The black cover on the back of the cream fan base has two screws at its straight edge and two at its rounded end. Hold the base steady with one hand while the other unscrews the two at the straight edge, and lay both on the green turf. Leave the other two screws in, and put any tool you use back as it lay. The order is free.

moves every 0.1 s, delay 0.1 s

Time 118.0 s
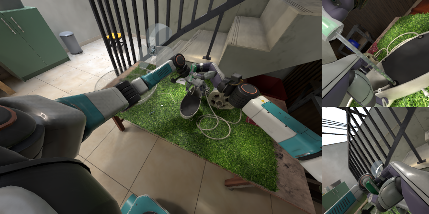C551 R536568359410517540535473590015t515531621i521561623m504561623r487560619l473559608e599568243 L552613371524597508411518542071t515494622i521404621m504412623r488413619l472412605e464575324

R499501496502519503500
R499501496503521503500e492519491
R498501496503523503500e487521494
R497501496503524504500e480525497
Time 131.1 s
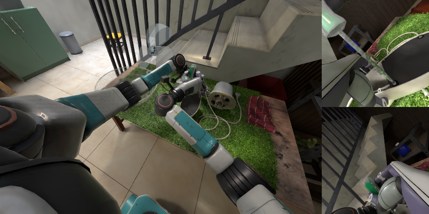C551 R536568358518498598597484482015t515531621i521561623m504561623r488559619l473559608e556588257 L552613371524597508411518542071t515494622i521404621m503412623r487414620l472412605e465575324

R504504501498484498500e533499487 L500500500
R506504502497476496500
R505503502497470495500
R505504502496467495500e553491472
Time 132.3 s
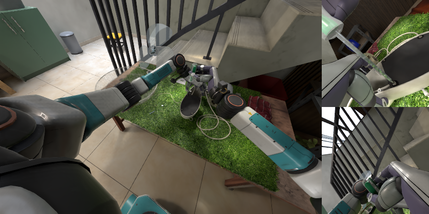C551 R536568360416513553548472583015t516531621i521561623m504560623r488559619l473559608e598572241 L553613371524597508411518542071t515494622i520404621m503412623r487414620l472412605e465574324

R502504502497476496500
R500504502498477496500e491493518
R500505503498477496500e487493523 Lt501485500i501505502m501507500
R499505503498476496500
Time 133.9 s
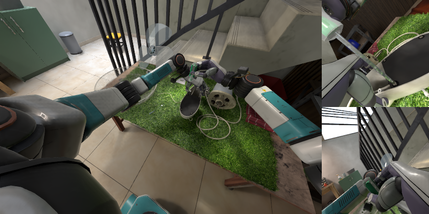C551 R536567360403521513507474596015t515531621i521561623m504560623r487559619l473559608e595566250 L552613371524597508411518542071t515494623i521404621m504412624r487414620l472412605e464575324

R500501496502518503500
R499501496502518503500
R499501495502518503500
R499501496502519503500
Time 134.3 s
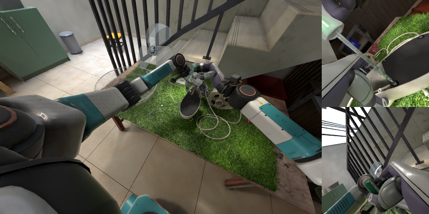C551 R536567359411516542537473589015t515531621i521561623m504560623r487559619l473559608e599571241 L552613371524597508411518542071t515494623i521404621m504412624r487414620l472412605e464575324

R498501496502521503500e500504495
R498501496502523503500e495508498
R498501496502524504500e487516500
R496501496502525504500e478522504
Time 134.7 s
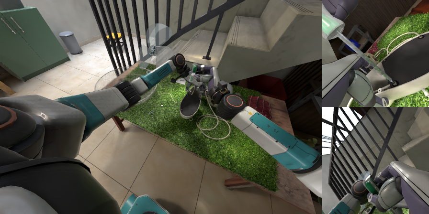C551 R537568359426511566561473574015t515531621i521561623m504560623r487559619l473559608e598572240 L552613371524597508411518542071t515494623i521404621m504412624r487414620l472412605e464575324

R496501496503526504500e470526507
R495501496503527504500e463528510
R496501497503528504500e457526514
R497501497502529504500e453522516
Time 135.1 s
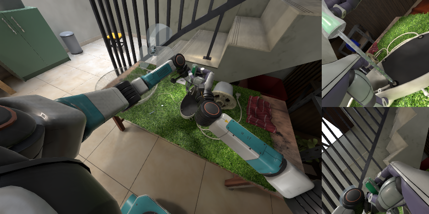C551 R537568358455505589586475544015t515531621i521561622m504560623r487559619l473559608e587582243 L552613371524597508411518542071t515494623i521404621m504412624r487414620l472412605e464575324

R497501498502529504500
R496501499503527504500
R496501500503524503500e460500522 Lt502485499i499505501m500507499
R496501500502520503500e473491524
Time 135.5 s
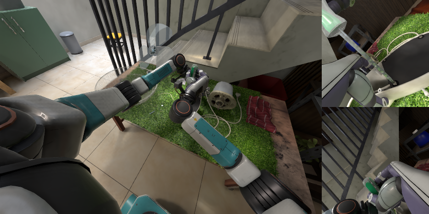C551 R537568358499499600598481501015t515531621i521561623m504560623r487559619l473559608e563590252 L553613371523597508411518542071t515494623i521404621m504412624r487414620l472412605e465574324

R497501500501515502500e482489521
R498501500500509501500
R499501501500503500500
R500501501 L500500499
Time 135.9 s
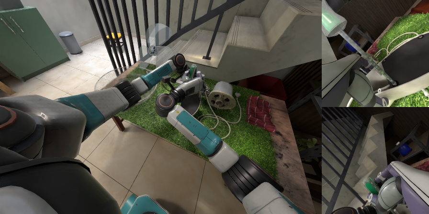C551 R536568357518498598597484482015t515531621i521561623m504560623r487559619l473559608e557587258 L552613371523597508411518542071t515494623i521404621m504412623r487414620l472412605e464575324

L500500500
R500501501
R500503501e503497502
R501505501500499500500e507495502
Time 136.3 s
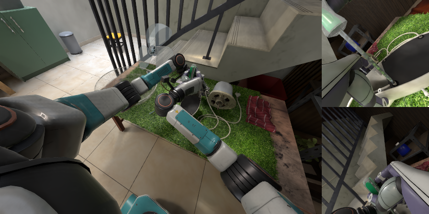C551 R536568357518498598597484482015t515531621i521561623m504560623r487559619l473559608e557587258 L552613371524597508411518542071t515494623i521404621m504412623r487414620l472412605e464575324

R503505501499492499500e519497495
R504504502498484497500
R506504502497476496500
R506503503497470495500t498526489m501497499r500496499
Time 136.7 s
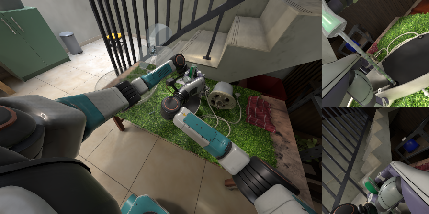C551 R536568358502498600598481498015t516531621i521561623m504560623r488559619l473559608e565585256 L552613371524597508411518542071t515494623i521404621m504412623r487414620l472412605e465575324

R506504503496467495500e551493470
R505504503496466495500e542497467 L500501500
R504504502497466494500e534496469
R504503503497466494500t498527488m500499499r501496499e534485478
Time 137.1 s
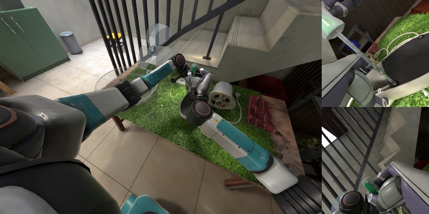C551 R537568359456504590587476543015t516530622i521561622m505559623r487559619l473559608e584583245 L552613371524597508411518542071t515494623i521404621m504412623r487414620l472412605e464575324

R504503503497467495500e532476489
R504503503497469495500
R503503503497471495500
R502504504497473495500
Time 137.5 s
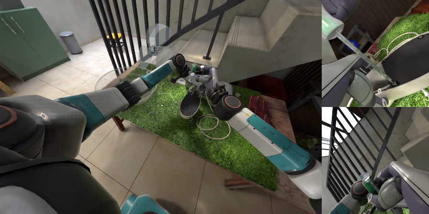C551 R536568359419512557552472581015t516530622i521561622m505560622r488559619l473559608e598573240 L552613371524597508411518542071t515494623i521404621m504412623r487414620l472412605e464575324

R501504503498475496500
R501504503498477496500
R501504503498477496500
R501505503498477496500e488490523
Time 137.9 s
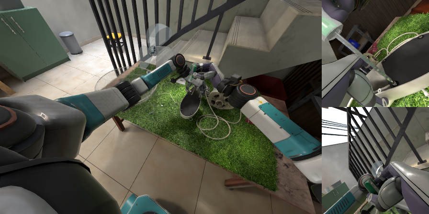C551 R536568360405518526520473594015t516530622i521561622m505560622r488559619l473559608e596569247 L552613371524597508411518542071t515494623i521404621m504412623r487414620l472412605e464575324

R500505503498476496500e483487529
R499505503497476495500e479481535
R500505503498478495500
R500505501498481496500
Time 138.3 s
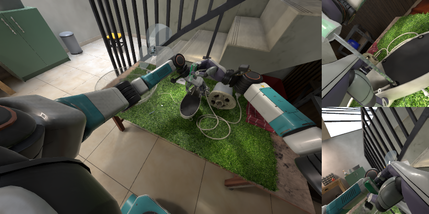C551 R536568360403523496490475596015t516530622i521561622m505560622r488559619l473559608e591564257 L552613371524597508411518542071t515494623i521404621m504412623r487414620l472412605e465575324

R500503499499488498500
R500501498500496499500
R500501498500505500500
R501501497501512501500
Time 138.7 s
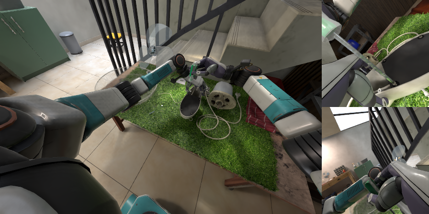C551 R536568360404525485479476595015t516530622i521561622m505560622r488559619l473559608e584558265 L552613371524597508411518542071t515494623i521404621m504412623r487414620l472412605e465575324

R501502495502516502500
R501502495502519503500
R501501495502519503500r500495498
R501501495502518503500
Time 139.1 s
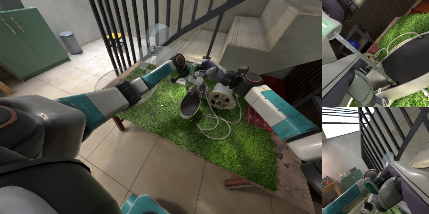C551 R536568360403521513508474596015t515530621i521561622m505560622r488559619l473559608e595567250 L552613371524597508411518542071t515494623i521404621m504412623r487414620l472412605e464575324

R500501496502518503500
R499502496502518503500
R499501496501518503500
R499501496502518503500
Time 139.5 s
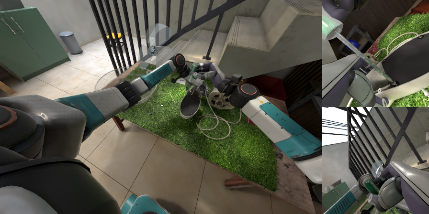C551 R536568359408517536531473591015t515531621i521561622m505560622r487559619l473559608e597570244 L552613371524597508411518542071t515494623i521404621m504412623r487414620l472412605e465575324

R499501496502519503500
R498501496502521503500e501504495
R498501496502523503500
R498501496502524504500
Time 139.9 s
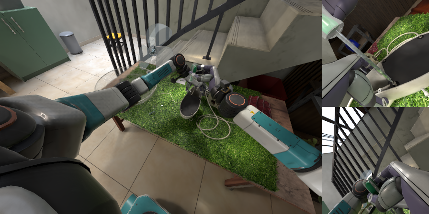C551 R537567359425511566561473574015t515531621i521561622m505560622r487559619l473559608e598572240 L552613371524597508411518542071t515494623i521404621m504412623r487414620l472412605e464575324

R497501496502525504500
R496501496503526503500e471525507
R496501496503527504500e465525511
R496501497503528504500e458525514
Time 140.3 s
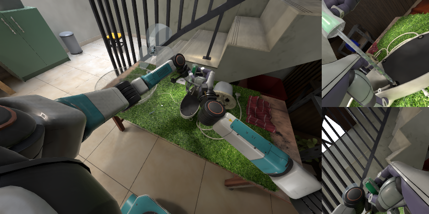C551 R537568358451506587583475549015t515531621i521561622m505560622r487559619l473559608e591579242 L552613371524597508411518542071t515494623i521404621m504412623r487414620l472412605e464575324

R495501498503529504500t500527487i499485495m499499500e452523516
R495501498503528504500e449518519
R495501499502526504500e451511519
R496501500502524504500e459501522
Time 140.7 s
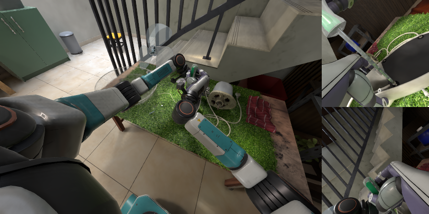C551 R536568358490500599597479510015t515532621i521562623m504561623r487560619l473559608e572589248 L552613371524597508411518542071t515494623i521404621m504412623r487414620l472412605e464575324

R497501500502520503500t500525489i500482494m500497498e470493523
R497501500501516502500e480490520
R498501500501509502500
R500501501500503501500
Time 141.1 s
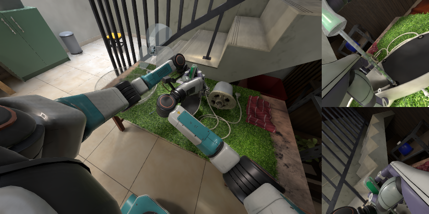C551 R536568357517498598597484483014t515532621i522562622m504561622r487560619l473559608e558587258 L552613371524597508411518542071t515494623i521404621m504412623r487414620l472412605e465575324

hold
hold
R500503501e503497502
R500506501500498500500e507496502
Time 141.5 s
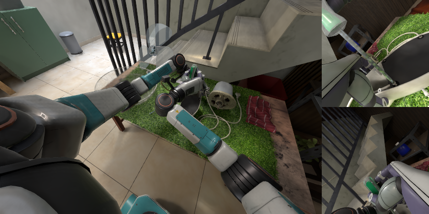C551 R536568357518498598597484482014t516532621i522562622m504561622r487560619l473559608e558586258 L552613371524597508411518542071t515494623i521404621m504412623r487414620l472412605e464575324

R502505501499492498500e518498495
R504504501498484497500e531499487 Lt503485499i501505501m500507499
R505504502498476496500e545495481
R505503503497470495500e553491477
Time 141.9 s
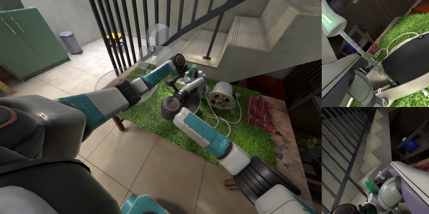C551 R536568358496499600598480503014t516532621i522561622m504560622r487560619l473559608e570585254 L552613371524597508411518542071t515494623i521404621m503412623r487414620l472412605e465575324

R506504503496467495500e550494470
R505504503496466495500t498525489i498484495m501498500r501494498e540498466
R504504503497466495500e533497469
R504503503497466495500e533486479
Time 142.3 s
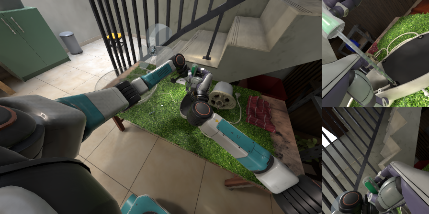C551 R537568359451505587584475549014t517532621i521561622m505560622r488559619l473559608e588582242 L552613371524597508411518542071t515494622i521404621m503412623r487414620l472412605e465575324

R504503503497467495500e532477489
R503503503497469495500e524477496
R502503503497471495500
R502504503497473496500
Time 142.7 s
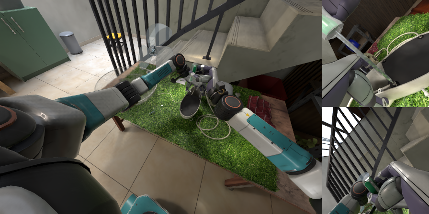C551 R536568359419512557552472581014t516532621i521561622m505560622r488559619l473559608e598573240 L552613371524597508411518542071t515494622i521404621m503412623r487414620l472412605e464575324

R501504503497475496500
R500504503497477496500
R500505503498477496500e490494519
R500505503498477496500e486492523
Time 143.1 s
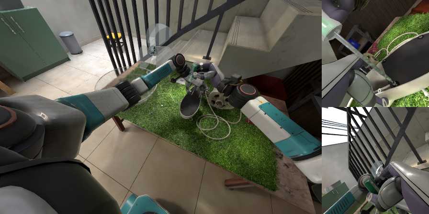C551 R536568360405518526520472594014t517532621i521561622m505560622r488559619l473559608e596569246 L552613371524597508411518542071t515494622i521404621m503412623r487414620l472412605e464575324

R500505503497476496500e483486529
R500505503497476496500
R499506503498477496500
R499505501498481496500
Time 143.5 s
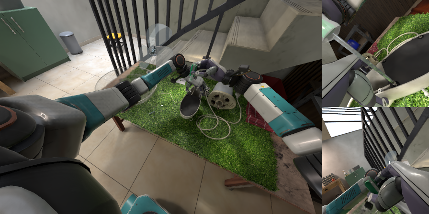C551 R536568361403523493487475596014t517532621i521561622m505560622r488559619l473559608e587562261 L552613371524597508411518542071t515494622i521404621m503412623r487414620l472412605e465575324

R499503499498488497500t496525489i499483495m500499500
R500501498499496499500
R501501497500505500500
R502502496501512501500
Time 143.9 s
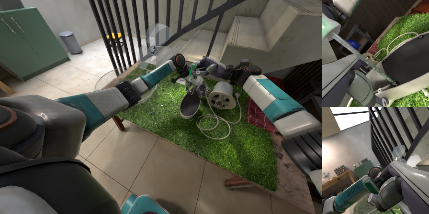C551 R536568360404525485479476595015t516531621i521561622m505560623r488559619l473559608e584558265 L552613371524597508411518542071t515494622i521404621m503412623r487414620l472412605e465575324

R501502496502516502500
R501502496502519503500
R501502495502519503500
R501502495502519503500
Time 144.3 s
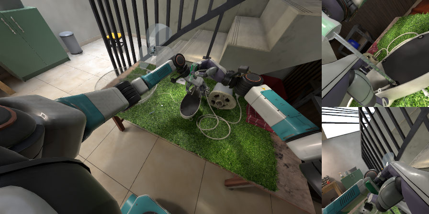C551 R536568360403522510504474597015t515531621i521561622m505560623r488559619l473559608e592565254 L552613371524597508411518542071t515494622i521404621m503412623r487414620l472412605e465575324

R500502496502518503500
R500502496502517503500
R499502496501518503500
R499501496502519503500
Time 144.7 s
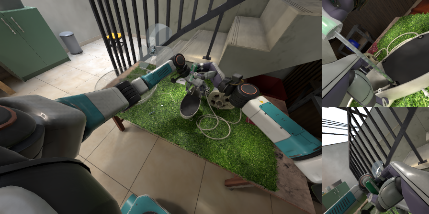C551 R536568359408517536530473591015t515531621i521561622m505560623r488559619l473559608e597570244 L552613371524597508411518542071t515494622i521404621m503412623r487414620l472412605e465575324

R499501496502519503500
R498501496502520503500
R498501496502523503500e496507498
R497501495502524503500e489513501
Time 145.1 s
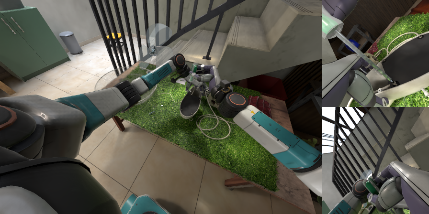C551 R537568359422512562557473577015t515531621i521561622m505560623r488559619l473559608e599572240 L552613371524597508411518542071t515494622i521404621m503412623r487414620l472412605e465575324

R496502496503525504500e480521504
R496502496503526504500e471526507
R496502496503528504500e464527510
R496501497502528504500t499526488i499484495e457526513
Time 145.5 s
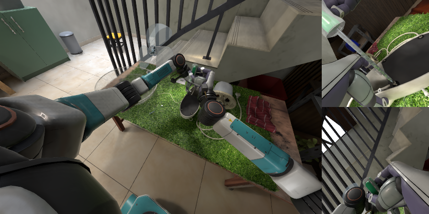C551 R537568358455505589586475544015t515531621i521561622m505560623r488559619l473559608e587582243 L552613371523597508411518542071t515494622i521404621m503412623r487414620l472412605e464575324

R495501498502528504500e452523516
R496501498503529504500e450518519
R496501498503527504500e451512519
R496502499502524504500e459502521
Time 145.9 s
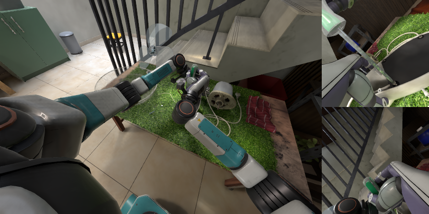C551 R536568357494500600598480505015t515531621i521562623m505560623r488559619l473559608e567589250 L552613371524597508411518542071t515494622i521404621m503412623r487414620l472412605e465575324

R496502500502520503500e471493523
R497501501501515502500t499525490m499497499r501493497e480489520
R499501501500509502500
hold
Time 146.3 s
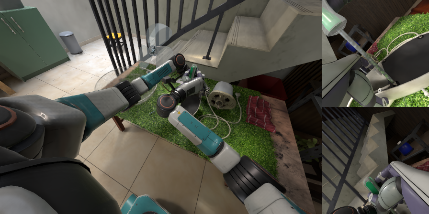C551 R536568357517498599597484483015t515532621i521562623m504561623r488560619l473559608e558587258 L552613371524597508411518542071t515494622i521404621m503412623r487414620l472412605e465575324

hold
R500504501e503497502
R500506501500499499500e507496502
R502505501499492498500e519498495
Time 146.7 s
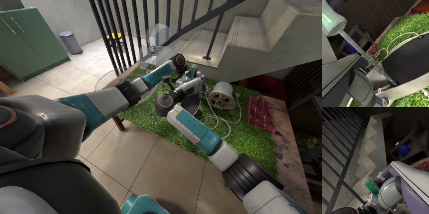C551 R536568357517498598597484483015t515532621i521562623m504561623r488560619l473559608e558586258 L552613371524597508411518542071t515494622i521404621m503412623r487414620l472412605e465575324

R504504501498484498500e532499487
R506503502497476496500r500494498e546496481
R505503503497470495500
R505504503497467495500e549494470
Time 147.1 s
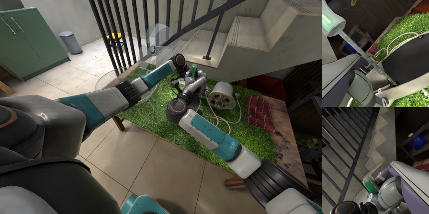C551 R537568358485500599597478515014t516532621i521562623m504560623r488559619l473559608e576583252 L552613371524597508411518542071t515494622i521404621m503412623r487414620l472412605e465575324

R505504503496466495500e540498466
R504504503496466495500e534496468
R504503503497466495500e533485478
R504503503497467495500e531477489
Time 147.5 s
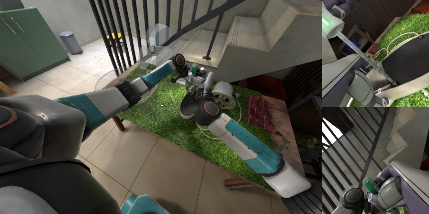C551 R536568359441507580576474559014t516532622i521562623m504560623r487559619l473559608e592580241 L552613371524597508411518542071t515494622i521404621m503412623r487414620l472412605e465575324

R503503503497469495500e524478496
R502503503497471495500
R502504503497473495500
R502504503497475496500
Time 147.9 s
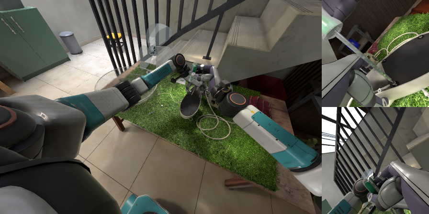C551 R536568359416513553548472583014t516532622i521562623m504560623r487559619l473559608e598573240 L552613371524597508411518542071t515494622i521404621m503412623r487414620l472412605e464575324

R501504503497477496500
R500505503498477496500e489495518
R500505503498477496500e486493523
R500505503497476496500
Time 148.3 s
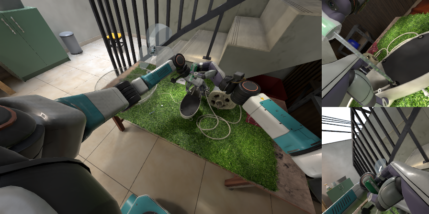C551 R536568360404520518512473596014t516532622i521562623m504560623r487559619l473559608e594568249 L552613371524597508411518542071t515494622i521404621m503412623r487414620l472412605e464575324

R500505503497476496500
R499505502498477496500t497525489r501495498
R499505501498481496500
R500503500499489497500
